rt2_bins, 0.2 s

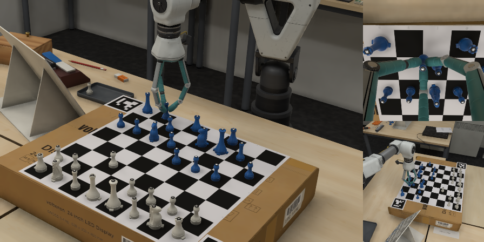R 536 -165 154, 0 0 -100, 66 76 0, 6, tips 0 -10 199, 8 5 199, -8 4 199. Base. Camera 1760 398 815, -82 -35 -46, -41 91 4

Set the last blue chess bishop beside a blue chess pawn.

0 138 114 123 128 128 128 255 128 128 128 128 128 128 128 128 128 128 128 128
